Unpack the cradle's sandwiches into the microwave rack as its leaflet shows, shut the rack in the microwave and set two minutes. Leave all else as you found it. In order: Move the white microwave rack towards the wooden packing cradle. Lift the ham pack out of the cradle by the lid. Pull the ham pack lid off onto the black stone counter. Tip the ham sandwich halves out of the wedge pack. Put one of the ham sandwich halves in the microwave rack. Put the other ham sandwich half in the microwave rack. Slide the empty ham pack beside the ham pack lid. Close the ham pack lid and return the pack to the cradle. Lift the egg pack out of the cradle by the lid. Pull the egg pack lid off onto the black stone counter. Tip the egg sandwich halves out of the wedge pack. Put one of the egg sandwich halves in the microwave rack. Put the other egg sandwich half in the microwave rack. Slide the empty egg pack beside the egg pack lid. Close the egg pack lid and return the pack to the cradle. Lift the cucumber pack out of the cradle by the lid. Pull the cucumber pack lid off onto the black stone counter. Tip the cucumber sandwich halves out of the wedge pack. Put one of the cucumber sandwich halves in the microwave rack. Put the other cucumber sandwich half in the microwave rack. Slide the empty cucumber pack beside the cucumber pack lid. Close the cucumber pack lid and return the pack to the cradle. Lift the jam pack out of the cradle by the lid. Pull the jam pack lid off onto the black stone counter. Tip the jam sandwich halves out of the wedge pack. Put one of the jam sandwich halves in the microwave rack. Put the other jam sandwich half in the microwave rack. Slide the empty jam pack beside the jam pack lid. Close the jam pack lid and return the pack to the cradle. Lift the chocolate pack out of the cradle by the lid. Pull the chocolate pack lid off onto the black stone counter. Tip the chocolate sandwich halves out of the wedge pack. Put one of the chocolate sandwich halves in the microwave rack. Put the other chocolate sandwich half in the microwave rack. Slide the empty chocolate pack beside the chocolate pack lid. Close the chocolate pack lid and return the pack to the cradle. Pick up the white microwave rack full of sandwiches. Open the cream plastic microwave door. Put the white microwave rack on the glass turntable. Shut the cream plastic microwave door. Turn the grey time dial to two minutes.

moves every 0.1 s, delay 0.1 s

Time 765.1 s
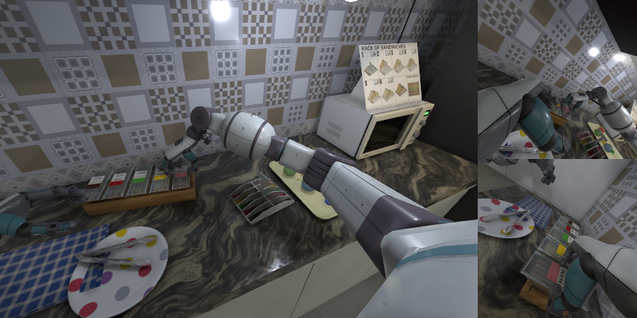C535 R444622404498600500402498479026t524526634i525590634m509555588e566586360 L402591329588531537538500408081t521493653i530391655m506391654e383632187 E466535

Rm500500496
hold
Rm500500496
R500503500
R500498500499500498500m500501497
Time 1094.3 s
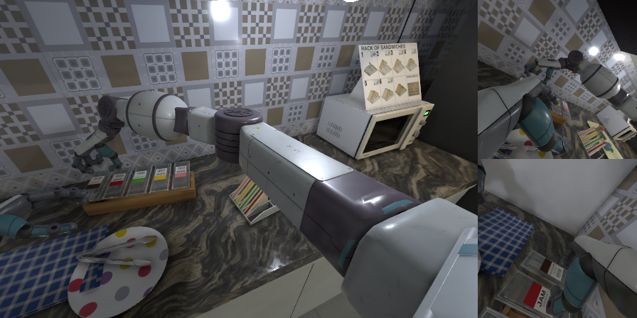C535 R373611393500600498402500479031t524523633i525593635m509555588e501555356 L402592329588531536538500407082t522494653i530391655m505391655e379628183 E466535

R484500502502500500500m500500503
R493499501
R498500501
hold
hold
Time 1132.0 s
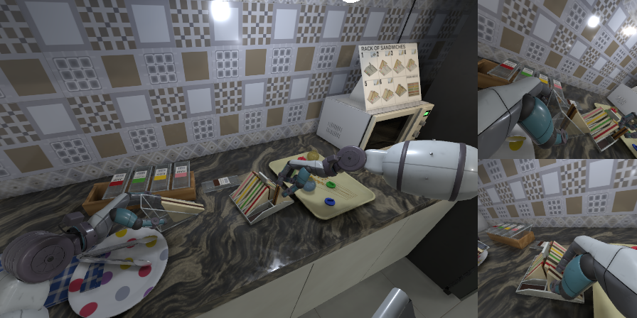C535 R543625382443577472457500590006t522540653i523577655m509556579e662552295 L443614346581550531536499407051t522478653i530406654m506406654e392639203 E466535

Rt501500500i500501500
Rt500499500i500501500
Rt500495500i499505500m500500501
Rt500490499i499509499m500501504
Rt500490500i499511499m500498509
Rt499494500i499505500m500498509
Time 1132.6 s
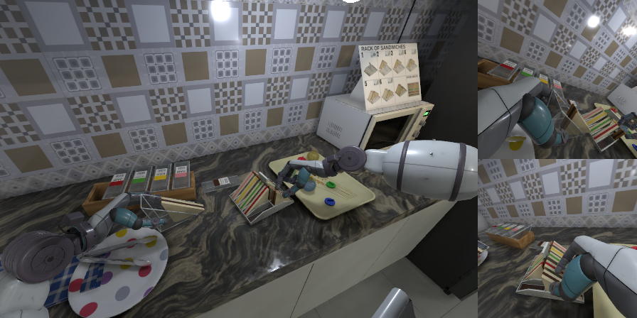C535 R543625382443577472457500590015t522535653i523583655m509556580e662552295 L443614346581550531536499407051t522478653i530406654m506406654e392639203 E466535

Rm500498509
Ri500498500
R503496502
R508489504i500499500m499501502
R508478504
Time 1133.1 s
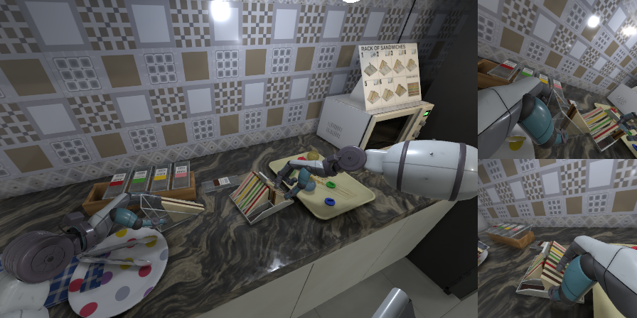C535 R543624382443577472457500590022t521528653i522587654m509554592e662552295 L443614346581550531536499407051t522478653i530406654m506406654e392639203 E466535

R502466501e504503490
R491459496
R479459491499500501500
R467467486499501503500
R458481484498502505500
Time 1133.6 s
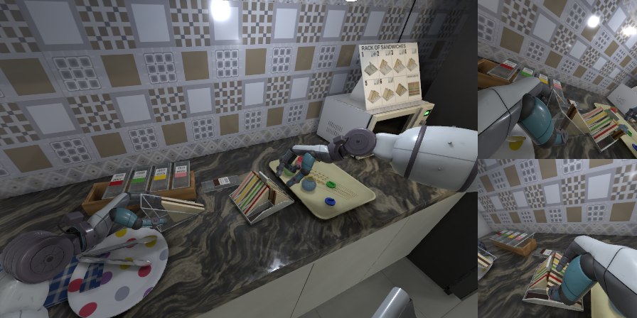C535 R541607382442577472457500590022t521528653i522588655m508555593e663552292 L443613346581550531536499407051t522478653i530406654m506406654e392639203 E466535

R453492482497503505500
R451496481496503506500e489497524
R452498480497503506500e488498524
R452500481497503506500e486497528
R452501480498503505500e482496530
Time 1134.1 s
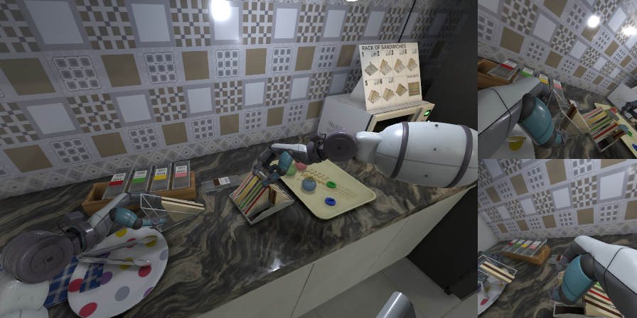C535 R518601372435570472461501592022t521528653i522588655m508555593e659549302 L443614346581550531536499407051t522478653i530406654m506406654e392639203 E466535

R451503480498503505500e480497532
R451504480498503504500
R451504480498502504500
R452506480497502504500
R452505480497503504500
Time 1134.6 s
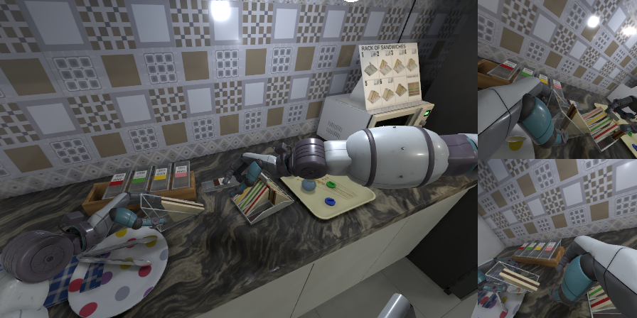C535 R492603363428564472465502594022t521528653i522588655m508555593e648547320 L443614346581550531536499407051t522478653i530406654m506406654e392639203 E466535

R459503484498503504500
R469502488499502503500
R481501492e483498517
R490501495500501501500
R496500498
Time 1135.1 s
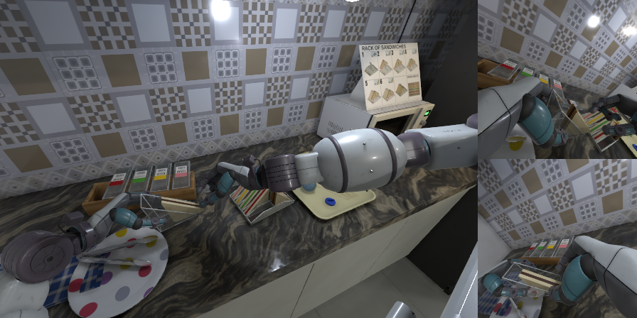C535 R474604355424559472468504595022t521528653i522588655m508555593e635547335 L443614346581550531536499407051t522478653i530406654m506406654e393639203 E466535

hold
hold
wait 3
R500501500 L500501500
R500502500e498496501 L500502500e500494496
R500502500e496490501 L500502500e502488493
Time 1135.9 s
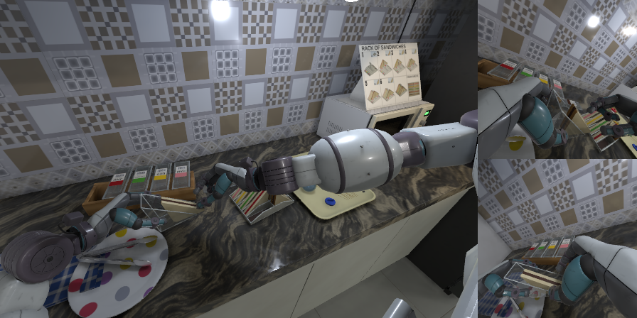C535 R473605355424559473469503595022t521528653i522588655m508555593e633547336 L443614346581550531536499407051t522478653i530406654m506406654e392639203 E466535

Re495485501 Le504482491
Re495484501 L500503499e507481490
Re494485501 L500502499e507480490
R500501500e495486500 L500501500e506481492
R500500500e496488500 L500500500e505484494
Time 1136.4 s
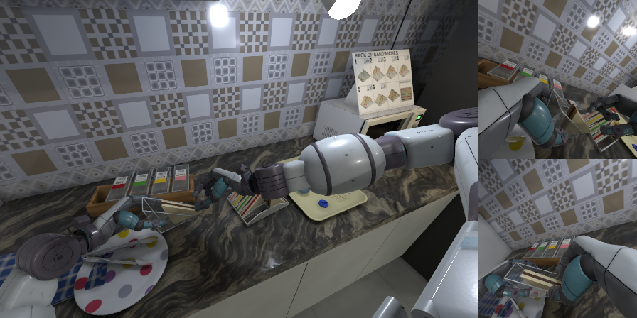C535 R469614360424559473469503595022t521528653i522588655m508555593e628549342 L439623351581550531536499407051t522478653i530406654m506406654e391640204 E466535

R500499500e497492499 L500499500e503490497
hold
R501501500 L500500500
hold
hold
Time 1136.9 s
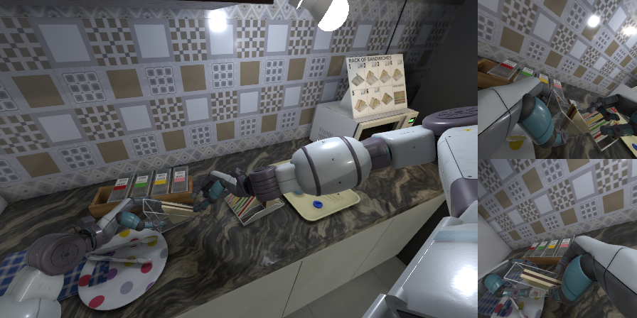C535 R467619364424559473469503595022t521528653i522588655m508555593e624551346 L437628355581550531536498407051t522478653i530406654m506406654e390640206 E466535

hold
R497504497501502499500
R493509495501505499500
R491512494501505499500
R491513496501503499500
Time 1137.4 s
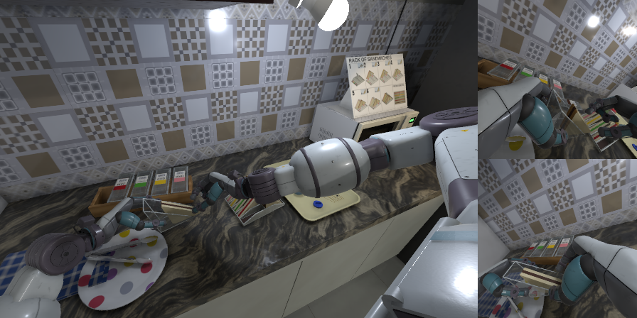C535 R465620363424560476472503596022t521528653i522588655m508555593e622552347 L437628355581550531536499407051t522478653i530406654m506406654e389640206 E466535

R492512497
R493511497
R496506498 L500500500
hold
hold
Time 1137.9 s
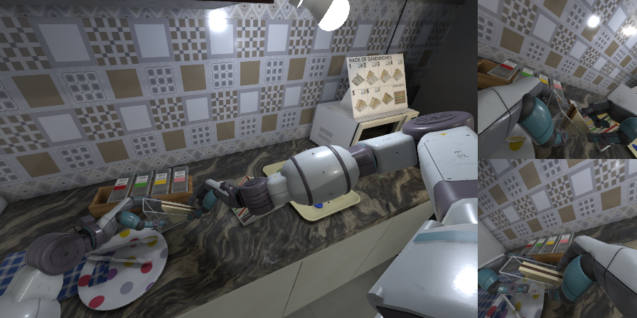C535 R462626361424561478474502597022t521528653i522588655m508555593e618556350 L437628355581550531536499407051t522478653i530406654m506406654e390640206 E466535

Rt500502500i500498500
Rt500505500i500495500
hold
Rt500504500i501495500
Rt500504500i501495500
Ri501495500
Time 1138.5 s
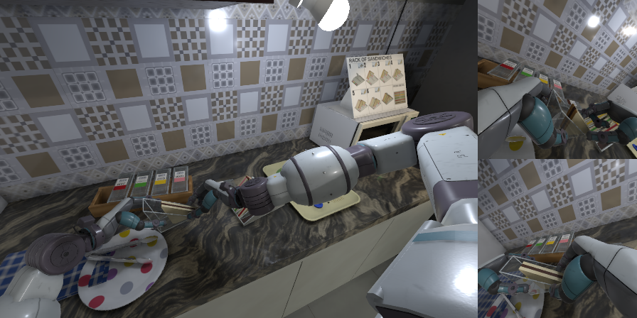C535 R462626361424561478474502597015t521533653i523583655m508555593e618556350 L437628355581550531536499407051t522478653i530406654m506406654e390640206 E466535

Rt500504500i500495500
Rt500504500i500499500
Rt500504500
Rt500500499i500497500
Rt500502499i501493498m500499498
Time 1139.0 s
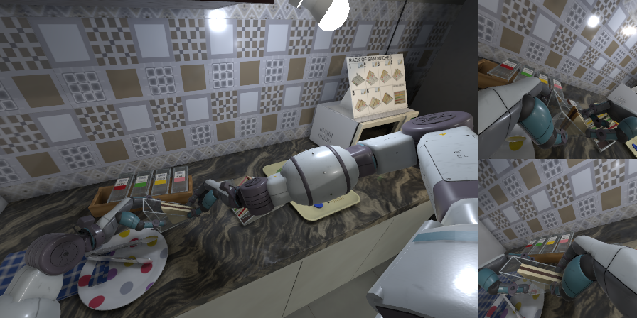C535 R462626361424561478474502597009t522538653i523580655m508555593e618556350 L437628355581550531536499407051t522478653i530406654m506406654e390640206 E466535

Rt500506498i501489497m501499496
Ri501491498
Ri501493498m500500496
Rm500500496
Rm500500496
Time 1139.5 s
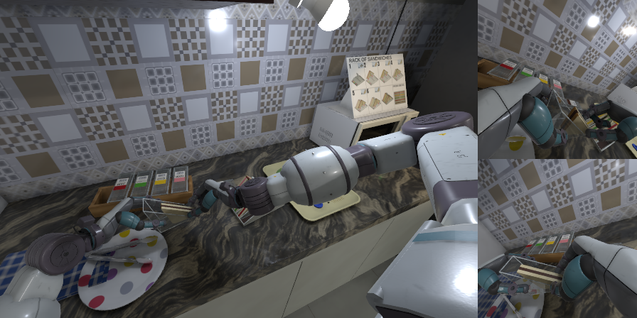C535 R462626361424561478474502597007t521538653i524576655m509554589e618556350 L437628355581550531536499407051t522478653i530406654m506406654e390640206 E466535

Rt501507499i501495499m500500496
hold
R500499500m500500496
R502495501i501493498m500500496
R504489502
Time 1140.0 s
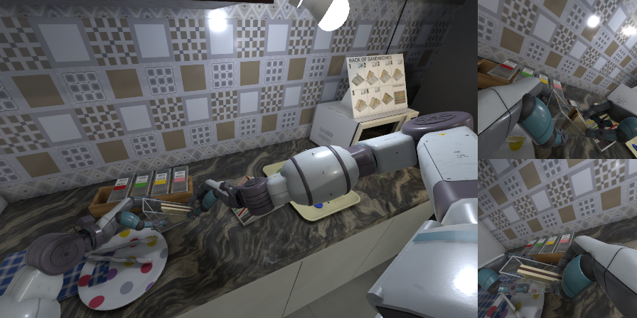C535 R462626361424561478474502597005t522540653i524576655m509554583e618556350 L437628355581550531536499407051t522478653i530406654m506406654e390640206 E466535

R508479503t500506498i501492498m500501497
R511470504e515483490
R514464504501500498500
R516465505503500495500 L498500499
R516475505505499490500 L488499499t504461488i499524495m500514497
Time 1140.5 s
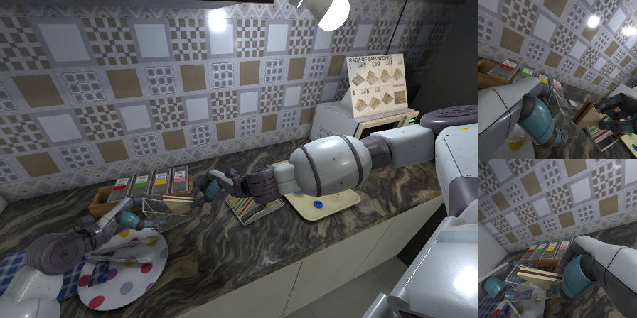C535 R466614363424561479475502597006t521539653i524575655m509555579e624550346 L437627355581550531536499407051t522478653i530406654m506406654e390640206 E466535

R515487506507498485500 L476498499501500499500
R514493505508497483500 L461496500
R513495504508498482500 L450496499501500498500
R514495504508498482500e495486503 L445496499501499498500t503462489i500526494
R514495504508498482500 L447496498502499498500
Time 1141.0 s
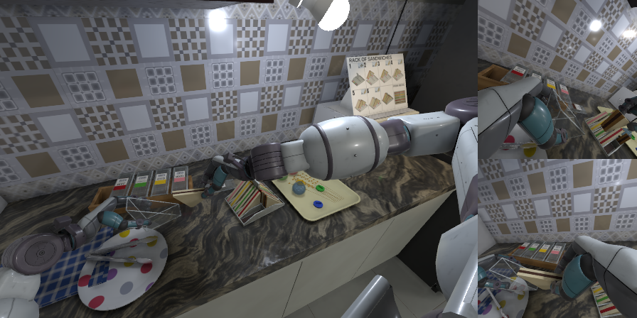C535 R475607365441580485472497596006t521539653i524575655m509555579e628543343 L423626354582548531536499407051t523477653i530405655m505406655e384636203 E466535

R515494504508497482500 L458496498
R515496504508498481500 L471498499
R515497504509498481500 L484499500
R514498505509498482500 L491499501
R515501505508498482500 L496501500
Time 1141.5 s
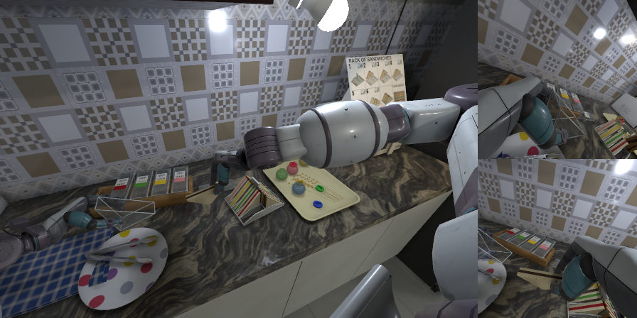C535 R484606368469595496467493594006t521539653i524575655m509555579e624538345 L403625354582546533537500407051t523477653i530405655m505406655e380632202 E466535

R515502504508498482500t502507499i501494499m500501500e485487510
R515503504508498482500
R515505505509498482500
R515507505509498482500
R516509505509498481500
